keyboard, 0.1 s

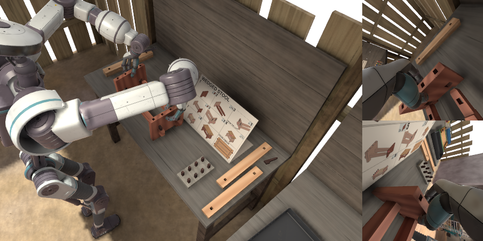R -75 1170 943, -63 75 -20, 48 18 -86, 20, tips 17 36 153, 29 76 154, 6 76 153. L -314 1153 1253, -15 92 -36, 65 -18 -74, 19, tips 23 -39 152, 29 -79 154, 5 -78 154. Base. Camera 1323, 0 79 61, 100 0 0

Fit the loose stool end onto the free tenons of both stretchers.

R> w1 x15 L> d2 s1 i1 e1 x15
